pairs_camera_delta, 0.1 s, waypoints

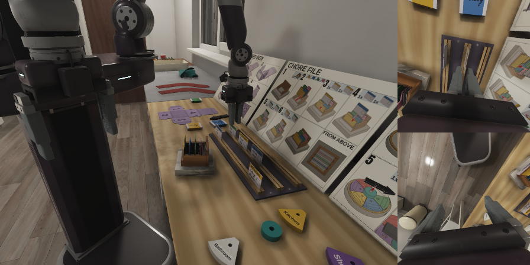R -193 7 349, 0 90 44, 62 -35 71, 94. L 128 -45 761, -1 90 44, 97 -11 23, 13. Base. Camera 1140, 0 -90 -44

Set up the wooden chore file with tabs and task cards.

R: position x=+0 y=+0 z=+0 | L: position x=+1 y=+6 z=+3 rotation rx=+0.4 ry=-0.6 rz=-0.4 | base forward=+1 left=+0 turn_left=+0.0
